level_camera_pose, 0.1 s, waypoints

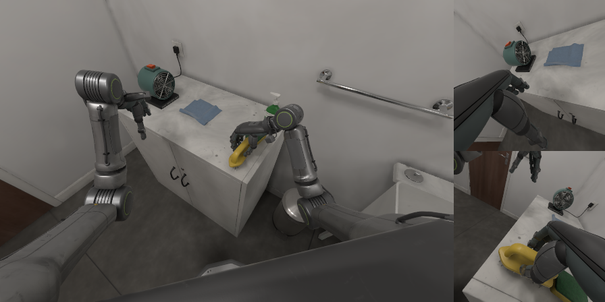R 58 552 461, -17 98 -10, -83 -9 55, 31, tips 18 31 148, 25 80 149, 5 79 149, -15 77 144, -33 83 130. L -317 443 507, 0 100 0, 20 0 -98, 114, tips 18 13 147, 25 -124 148, 5 -124 149, -15 -125 145, -33 -123 122. Camera 611, 0 77 64, 100 0 0
R515638365483598490417491555031t500500500i500500500m500500500r500500500l500500500 L421611377500600500520500402114t500500500i500500500m500500500r500500500l500500500

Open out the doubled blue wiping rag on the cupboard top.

R515638365484598491417492555032t500499500m500501500r500504501l500501500
